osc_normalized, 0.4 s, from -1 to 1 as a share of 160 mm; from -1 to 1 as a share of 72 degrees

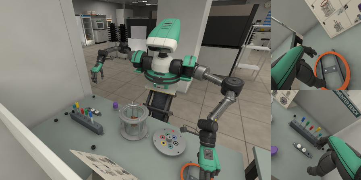R 340 -442 264, 1 -1 -100, 100 0 1, 66, tips 15 6 124, 24 87 125, 6 87 125, -10 40 66, -22 39 59. L 630 380 90, -2 11 -99, -99 -17 0, 84, tips 15 3 124, 24 -97 125, 6 -97 125, -10 -40 66, -21 -39 60. Base. Camera 1022 244 703, -77 -39 -51, -45 89 -1

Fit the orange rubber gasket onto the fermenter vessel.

[0.000, 0.000, 0.000, 0.000, 0.000, 0.000, -0.38, 0.000, 0.000, 0.000, 0.000, 0.000, 0.000, 0.000, 0.000, 0.000, 0.000, 0.000, 0.000, 0.000, 0.000, 0.000, -0.004, -0.015, -0.098, 0.000, 0.000, 0.000, -0.75, 0.000, 0.000, 0.000, 0.000, 0.000, 0.000, 0.000, 0.000, 0.000, 0.000, 0.000, 0.000, 0.000, 0.000, 0.000, 0.000, 0.000, 0.000]
